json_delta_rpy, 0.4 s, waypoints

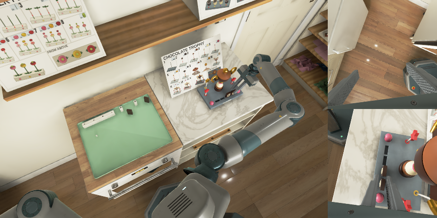R 115 -816 958, 21 26 -94, 85 -53 4, 20. L 560 553 1072, 0 0 -100, 0 -100 0, 128. Base. Camera 119 8 2063, 25 -38 -89, -85 -52 -2

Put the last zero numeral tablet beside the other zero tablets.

{"right": {"position": {"x": 23.9, "y": 57.6, "z": 15.0}, "rotation": {"roll": -4.1, "pitch": -4.6, "yaw": 14.5}}, "left": {"position": {"x": -0.1, "y": 0.4, "z": -0.4}, "rotation": {"roll": -0.1, "pitch": 0.0, "yaw": 0.0}}, "base": {"forward": 0.1, "left": 0.0, "turn_left": 0.0}}
